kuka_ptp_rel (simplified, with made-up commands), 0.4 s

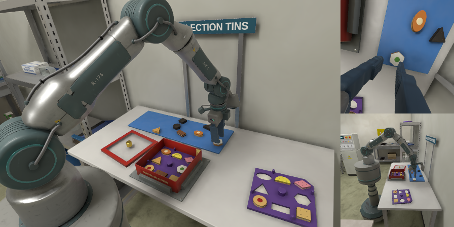R joints 30 53 87 3 34 71, 598 -315 60, 10 -3 -99, 97 -22 11, 35. Torso joints 231. Base. Camera -177 -444 611, 80 37 -48, 36 -93 -11

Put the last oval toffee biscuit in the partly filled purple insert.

PTP_REL {A1 -7.91, A2 1.66, A3 -2.43, A4 -1.47, A5 0.81, A6 11.44}
